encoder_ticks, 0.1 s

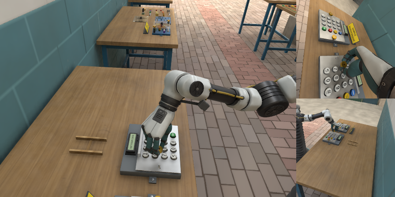R joints 38 23 73 40 -81 -33, 598 -355 81, 0 0 -100, 88 47 0, 17, tips 15 30 124, 24 62 125, 6 61 125, -10 43 56, -22 42 51. Torso joints 402. Base. Camera 822 60 608, -33 -75 -58, -92 39 2
2482,2309,2883,2499,1127,1677,17,15,30,124,24,62,125,6,61,125,-10,43,56,-22,42,51,402,0,0,2048

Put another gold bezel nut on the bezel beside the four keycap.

2499,2270,2862,2476,1126,1653,2,16,40,121,23,56,124,6,57,123,-10,44,56,-22,42,51,402,0,0,2048
